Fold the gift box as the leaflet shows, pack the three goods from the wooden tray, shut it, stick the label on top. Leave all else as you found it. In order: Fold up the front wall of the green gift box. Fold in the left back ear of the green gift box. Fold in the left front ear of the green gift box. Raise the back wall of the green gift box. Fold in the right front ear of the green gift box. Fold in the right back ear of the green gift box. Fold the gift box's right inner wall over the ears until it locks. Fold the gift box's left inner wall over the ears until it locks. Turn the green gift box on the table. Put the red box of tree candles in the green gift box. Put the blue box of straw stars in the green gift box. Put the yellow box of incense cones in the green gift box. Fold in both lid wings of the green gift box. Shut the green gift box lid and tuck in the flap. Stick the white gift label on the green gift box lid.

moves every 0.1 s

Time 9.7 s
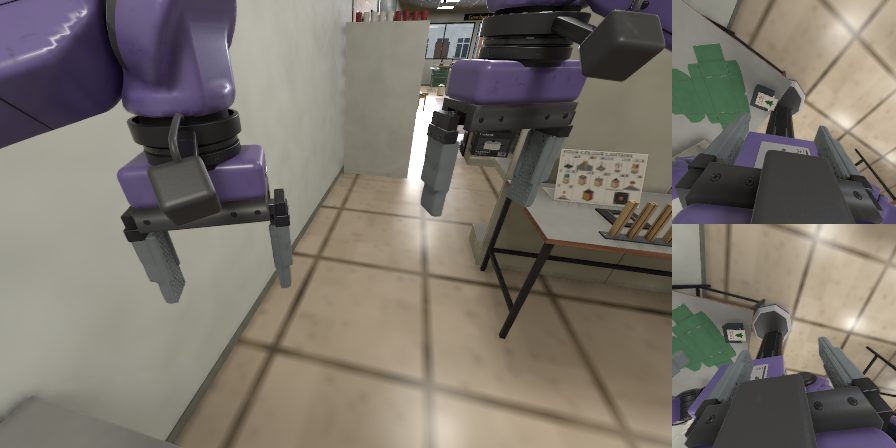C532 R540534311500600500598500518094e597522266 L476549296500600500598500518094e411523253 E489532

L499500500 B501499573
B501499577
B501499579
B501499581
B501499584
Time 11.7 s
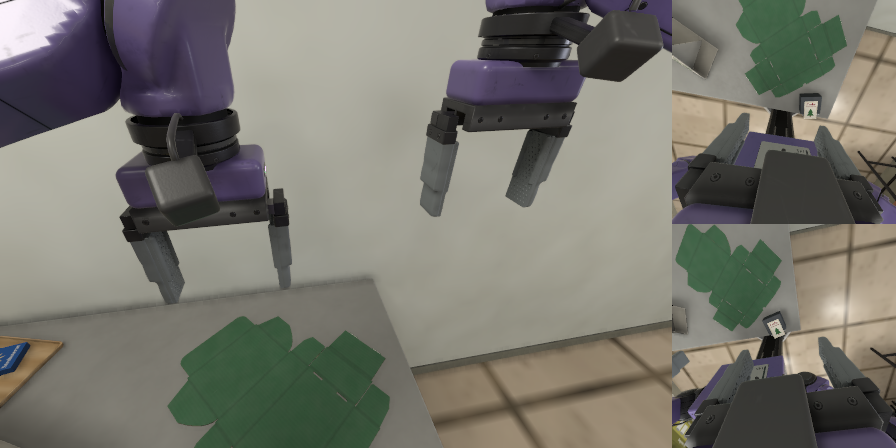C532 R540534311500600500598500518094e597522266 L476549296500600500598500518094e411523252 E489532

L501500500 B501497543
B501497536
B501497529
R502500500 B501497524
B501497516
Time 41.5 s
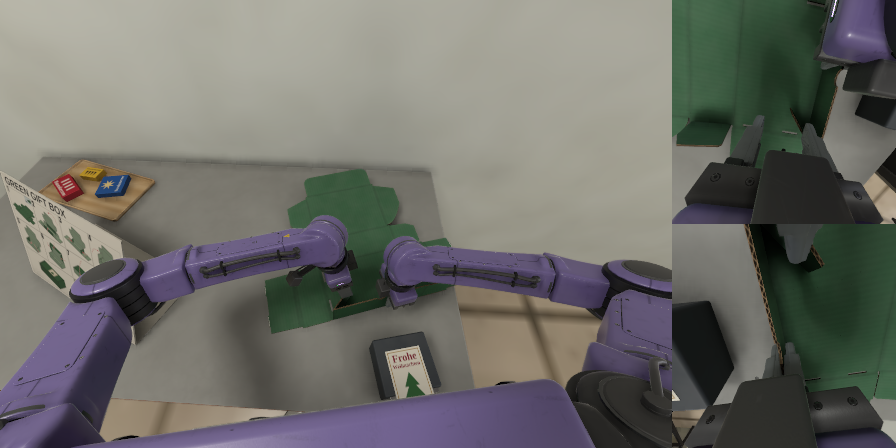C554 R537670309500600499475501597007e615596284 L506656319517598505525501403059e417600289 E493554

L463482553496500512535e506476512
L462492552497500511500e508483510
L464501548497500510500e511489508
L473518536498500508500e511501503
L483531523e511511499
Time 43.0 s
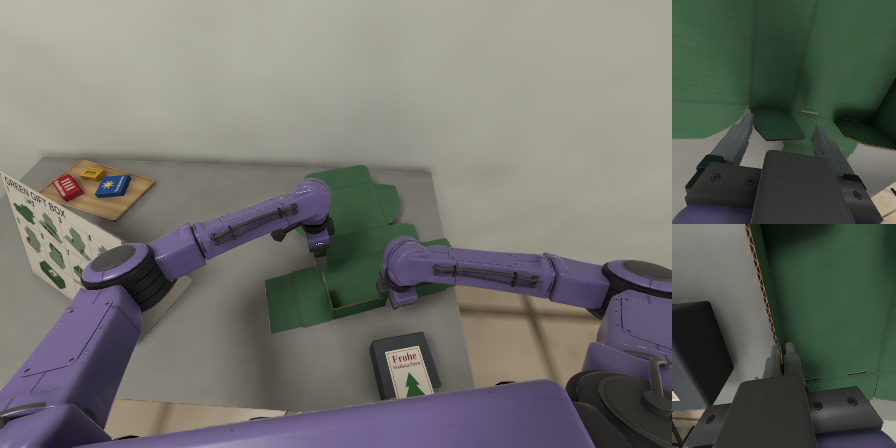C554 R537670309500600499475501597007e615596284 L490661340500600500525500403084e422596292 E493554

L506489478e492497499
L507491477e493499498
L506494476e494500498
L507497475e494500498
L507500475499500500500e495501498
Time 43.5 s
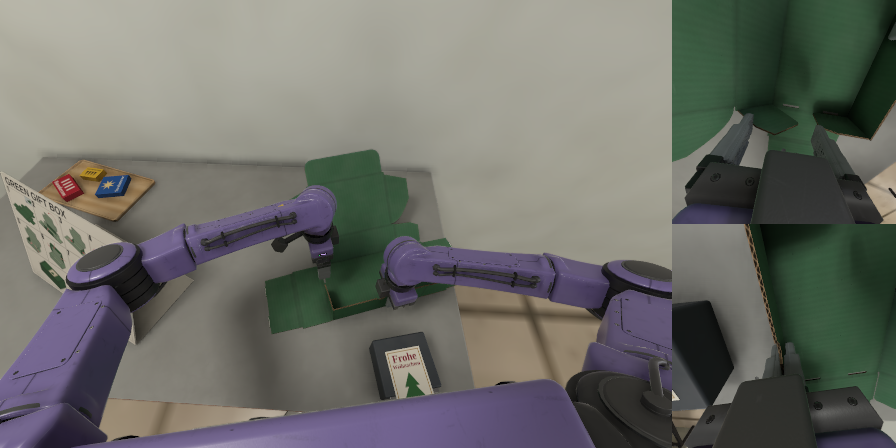C554 R537670309500600499475501597007e615596284 L493657331500600501525501403084e419595291 E493554

L507503475e496502498
L506506475e497503498
L506509476e498505497
L507511477e500507497
L508512482
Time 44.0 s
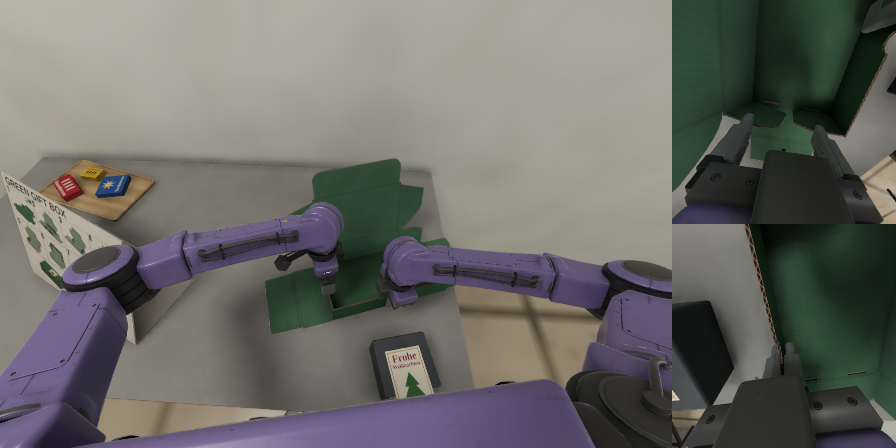C554 R537670309500600499475501597007e615596284 L495658321500600502525502403084e417596291 E493554

L510512488
L509514495
L508516497
L505517497
hold
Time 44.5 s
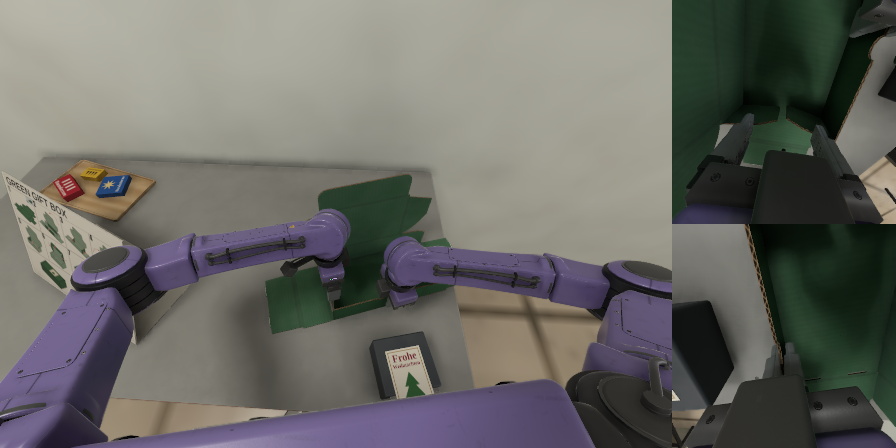C554 R537670310500600500475500597007e615597285 L498659319500600501525501403083e420597291 E493554

hold
hold
hold
hold
R504501504500501500540
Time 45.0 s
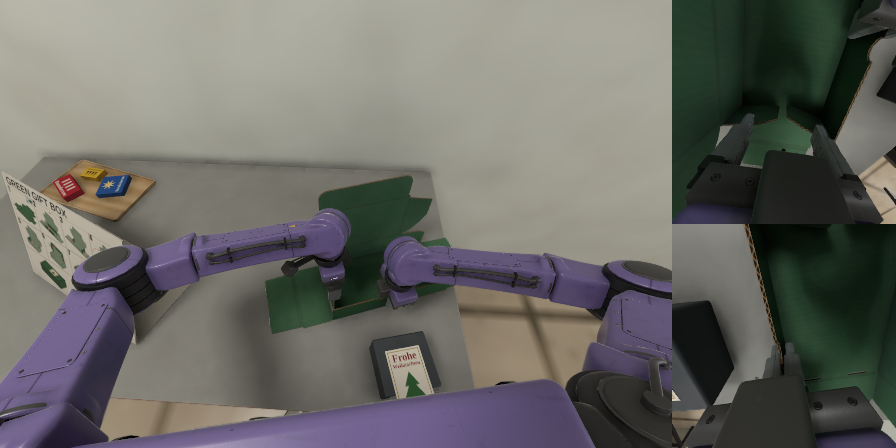C554 R537670310500600500475500597012e615596285 L499659319500600500525500403083e420597292 E493554

R510500508500500500540
R521498513499500502528
R531496516499499504500
R544496519498500508500e528479470
R554496521497500510500e531475463
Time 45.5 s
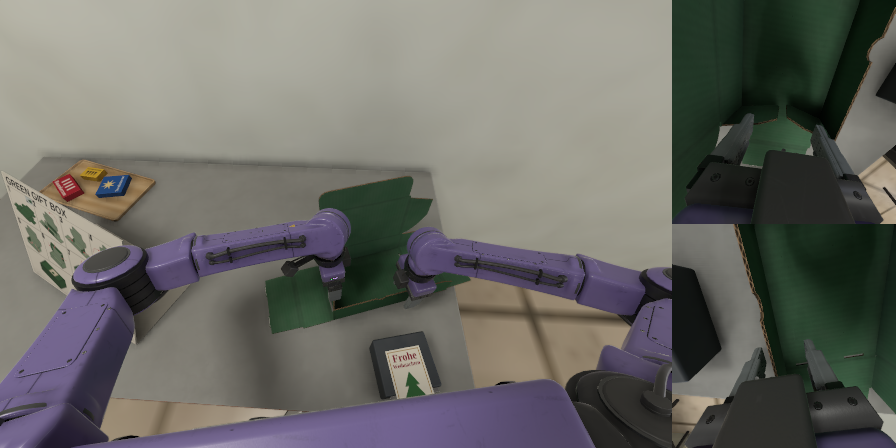C554 R549669315494600498475500597056e621592279 L499659319501600500525500403083e420597291 E493554

R561496522497500512500e529472461
R560495524497500512500e522475467
R548496529497500513500e513483480
R531498533496500513500
R508499536
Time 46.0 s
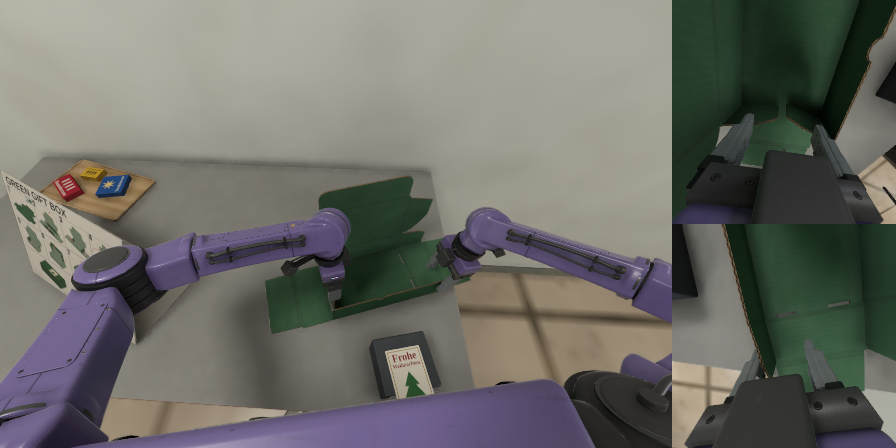C554 R569667326476597493475500597056e629583268 L499659319501600500525500403083e420597292 E493554

R489500534499500505500
R473500529499503501500
R466501522498507500500
R468501513497510499500
R475502506497511499500
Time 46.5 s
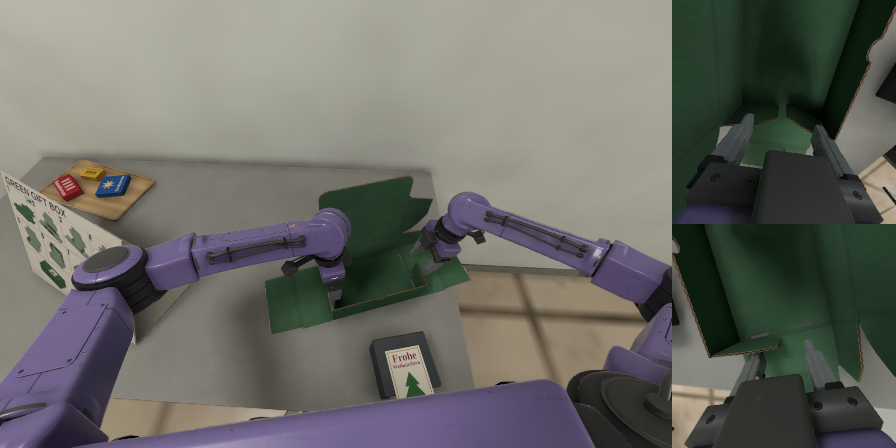C554 R559667336473596492482503598056e623588277 L499659318501600500525500403083e420596291 E493554

R481502501497512499500
R482502497497512499500e495506504
R479502490496515499500
R476502482495518499500
R479502475495520499500
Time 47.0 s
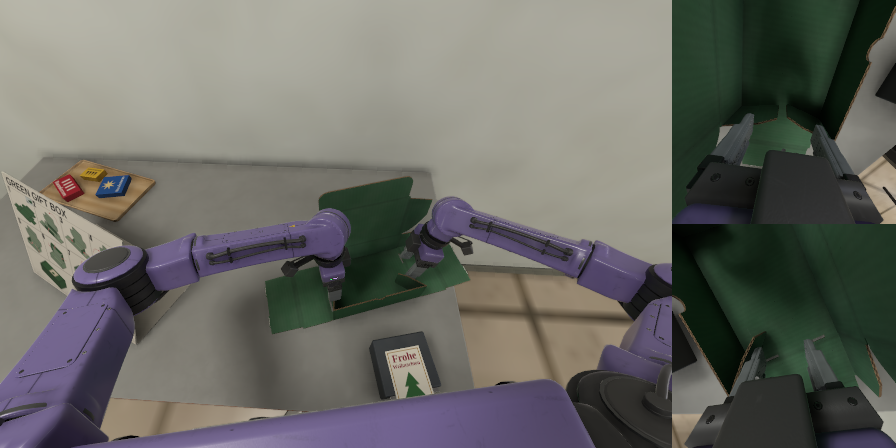C554 R550668331474596493504509600056e621590280 L499660319501600500525500403083e420597291 E493554

R484502473495519499500
R491502477495516499500
R496501484496513499500
R498501491
hold
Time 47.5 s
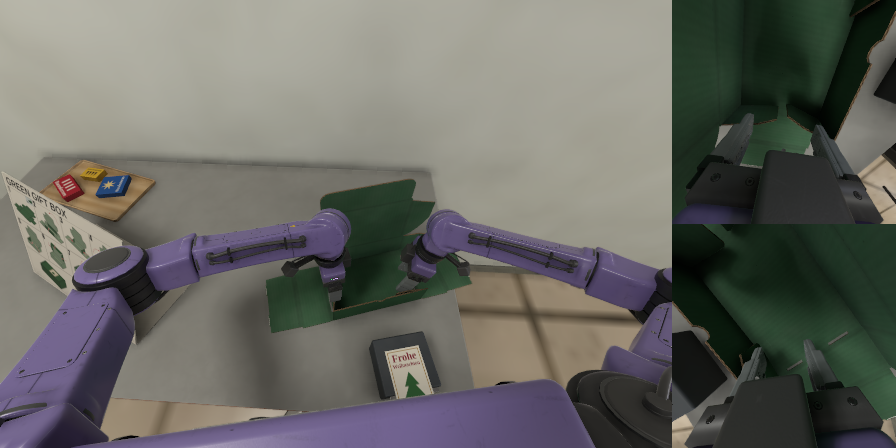C554 R546669323474596493524513596055e623589278 L499659318501600499524499403083e420597291 E493554

hold
R500499502499501501500
R502489512496507503500
R505478523493513506460
R511472532491518508460e502494500
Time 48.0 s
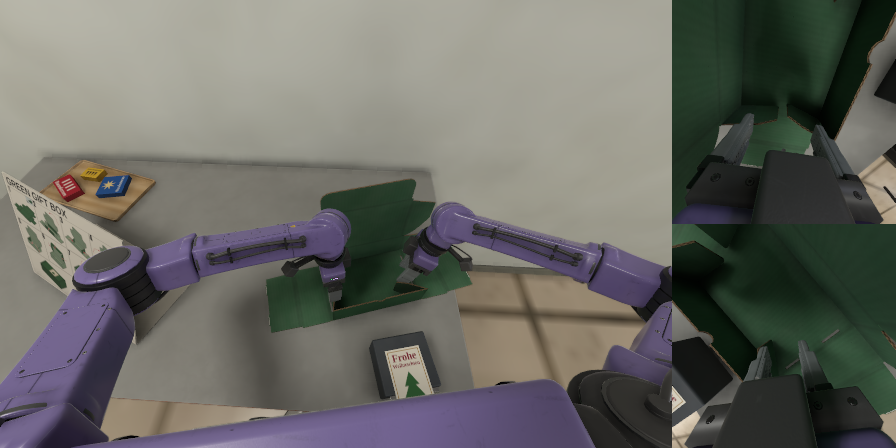C554 R547664327469595491533519592025e623588278 L499660318501600500524500403083e420597291 E493554

R516473534490519509460
R524478535489519509500
R531483535488518510500
R533491538487518510500
R531497541487517511500
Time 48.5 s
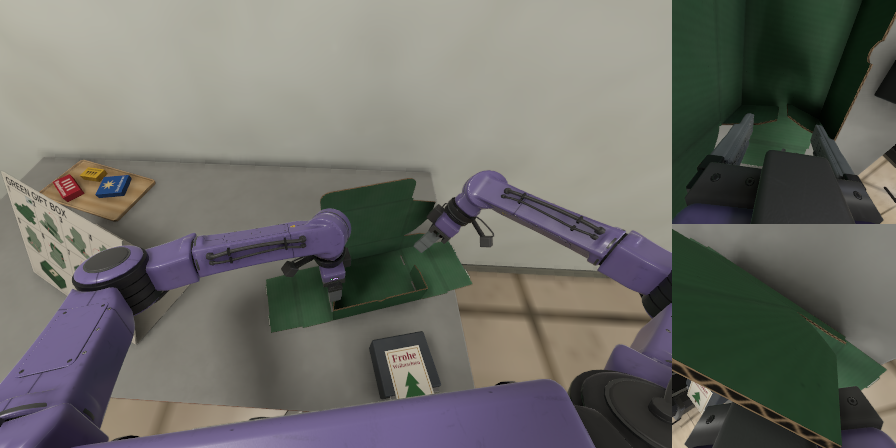C554 R559656342453587486552540575000e623586278 L499659318501600500524500403083e420597291 E493554

R527505546487516511500
R524510548486516511500e474518527
R518514547486516510500e466522532
R510518542485516509500
R492525528484516508500
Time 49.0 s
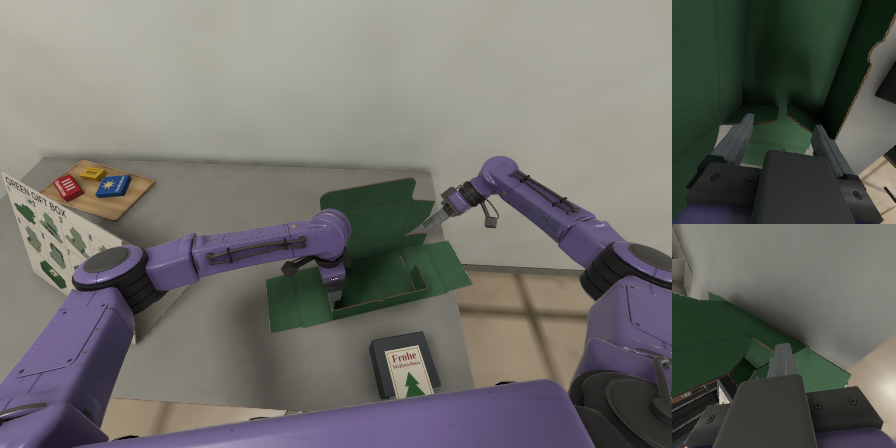C554 R567660361436574482559563551000e612593290 L499659318501600500524500403083e419597291 E493554

R479530512484515507500
R482525490485514505500
R496516472487513502500
R502507460490513500500
R498503456492513499500
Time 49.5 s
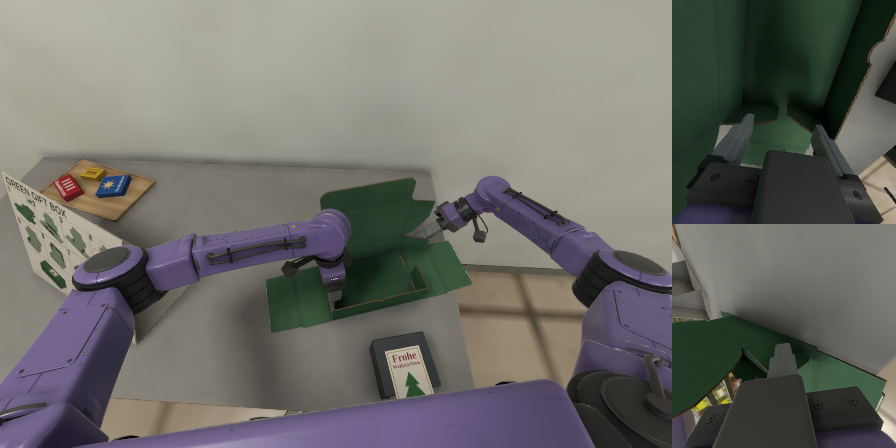C554 R562667353428567483563574525000e611597289 L499659318501600500524500403083e420597291 E493554

R485502457497513499500e540487458
R474501462503512498500e534486460
R467501471509512497500e527486466
R464500482514513496500e519487475
R463500493516513495500e512491483
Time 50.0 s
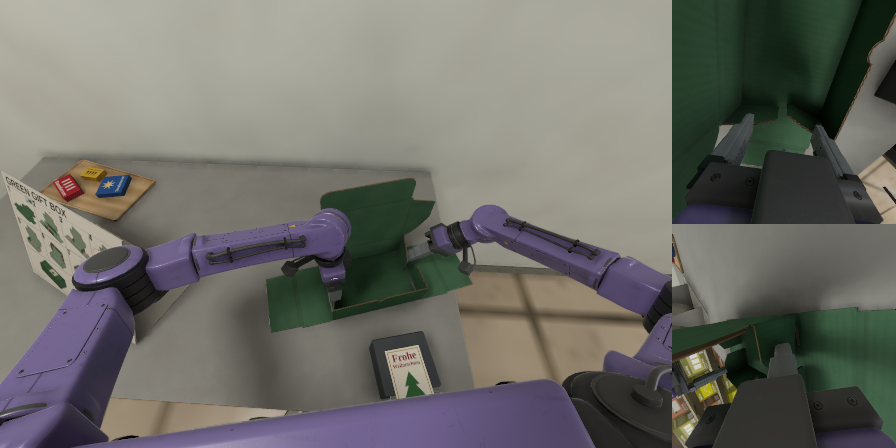C554 R551668340430571504571569518000e624591274 L499659318501600500524500403083e420597292 E493554

R463500502517513495500
R465501510517512495500
R469501516516511495500
R476500517512507495500
R484499515508504495500
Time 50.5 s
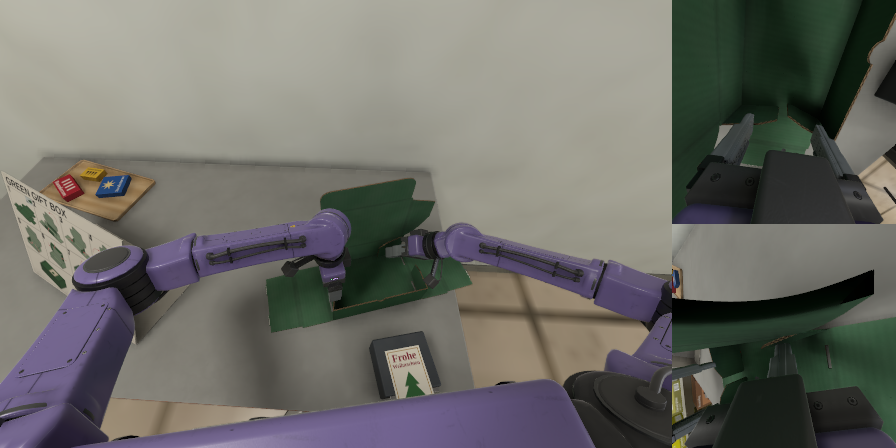C554 R538668344438573530579558520000e625590274 L499659318501600500524500403083e420597291 E493554

R492499510
R497500507
hold
R501499501500500499500
R513488490496497495500
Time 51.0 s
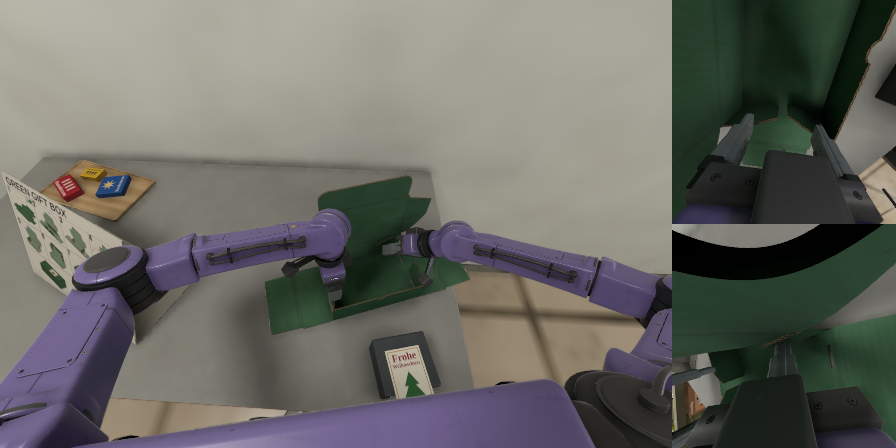C554 R537667345441574532580556521000e624590275 L499659319501600500526500403083e420597291 E493554

R528477478491493490500
R543469475488491486500
R553469479487491483500
R560477490489492481500
R564489499490494480500
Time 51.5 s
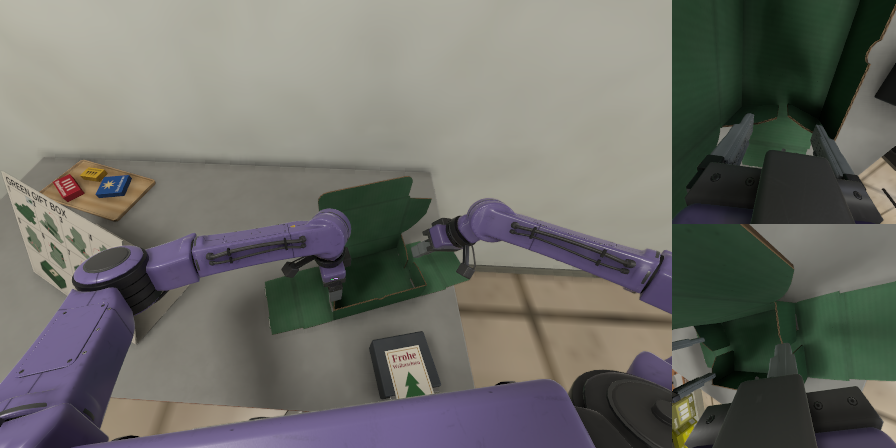C554 R557655337456589514589540523000e630580268 L499659319501600500525500403083e420597291 E493554

R567503508492495480500
R568515514493496481500
R569522517494497481500e496505508
R567526518494498481500e495509509
R559528515495498482500
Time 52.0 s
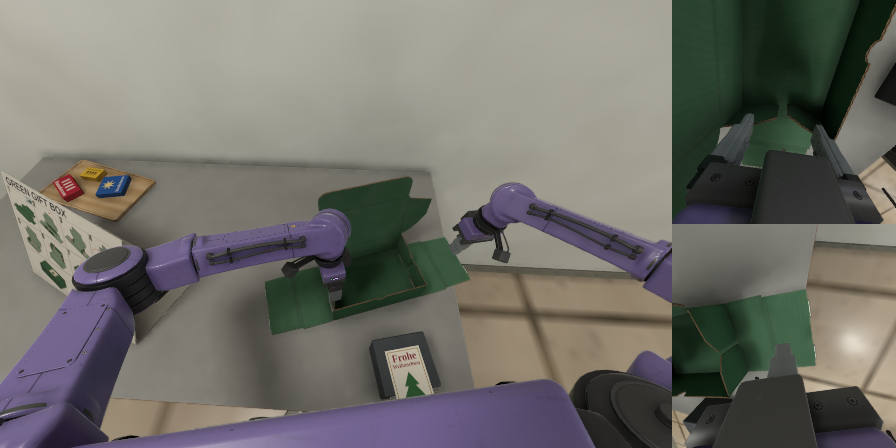C554 R585662342482598504596517524000e629579269 L499659318501600500525500403083e419597291 E493554

R547529513495498483500
R532531509497499486500
R521531506498499488500
R511523503499500492500
R505513502
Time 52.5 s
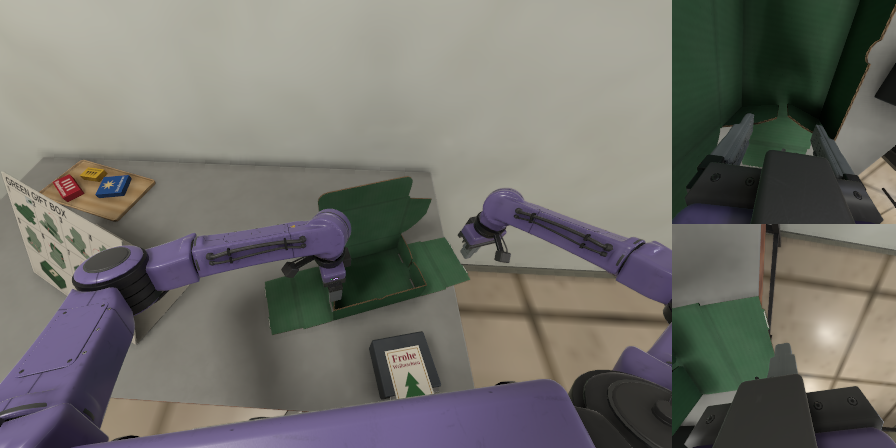C554 R597673345499600500597501525000e626584274 L499659318501600500525500403083e420597291 E493554

hold
hold
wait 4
R500502501
hold
hold
